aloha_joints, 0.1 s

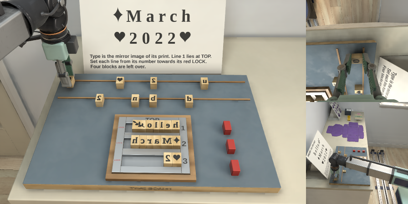R joints -71 89 143 143 0 -89 71, 287 707 54, 0 0 -100, -1 100 0, 27. Torso joints 606. Camera 551 103 584, -3 70 -72, 100 4 -1
[-1.248, 1.551, 0.143, 0.143, -0.003, -1.552, 1.236, 0.28, 0.606]

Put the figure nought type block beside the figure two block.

[-1.226, 1.595, 0.139, 0.139, -0.002, -1.596, 1.214, 0.19, 0.606]
